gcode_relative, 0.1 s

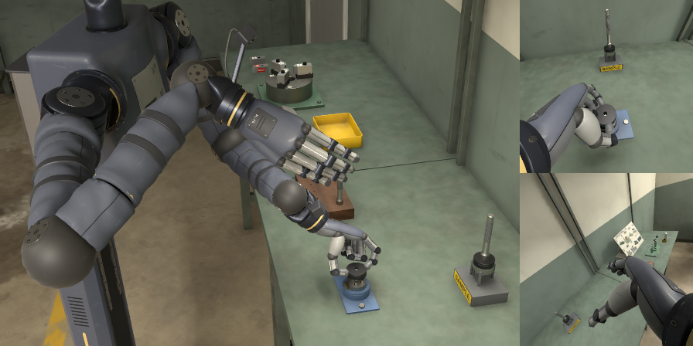R 509 -251 506, 63 50 -60, 64 -76 3, 96, tips 15 -12 123, 21 106 124, 4 106 125, -13 107 122, -28 104 102. L 540 -19 60, 28 -42 -86, -84 -55 0, 24, tips 17 -20 107, 16 -73 107, 6 -45 63, -10 -43 56, -22 -42 51. Base. Camera 634 -1154 1023, -21 82 -53, 97 22 -5

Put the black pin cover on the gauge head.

T2 G91 G1 X-0.4 Y0.1 Z-2.2 A0.3 B0.2 C0.0 S8.9
